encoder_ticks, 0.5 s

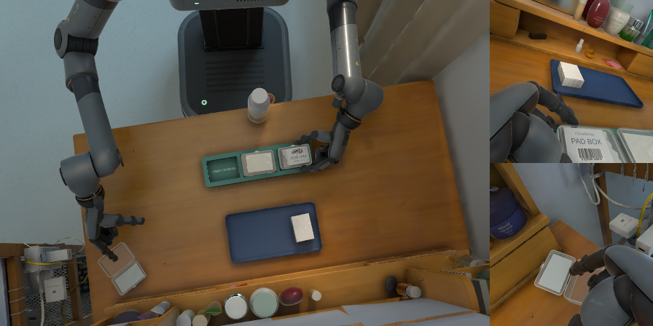R joints 11 36 -8 104 34 -63 88, 644 -289 95, 35 69 -64, 66 -66 -35, 70, tips 17 -12 122, 29 105 124, 6 44 75, -13 40 66. L joints -23 13 -2 127 50 -56 31, 451 173 32, 10 -82 -56, -97 -20 11, 34, tips 17 -11 124, 26 -77 125, 6 -45 63, -14 -43 56. Torso joints 595. Base. Camera 688 4 1449, -16 1 -99, 5 100 0
2174,2457,1958,3230,2439,1329,3050,70,17,-12,122,29,105,124,6,44,75,-13,40,66,1786,2201,2029,3498,2622,1409,2396,34,17,-11,124,26,-77,125,6,-45,63,-14,-43,56,595,0,0,2048

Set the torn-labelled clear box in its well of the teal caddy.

2175,2457,1958,3230,2439,1329,3050,70,17,-12,123,29,106,124,6,45,74,-13,40,66,1787,2201,2029,3497,2622,1408,2397,43,17,-4,124,26,-85,125,6,-45,64,-14,-43,57,595,0,0,2048
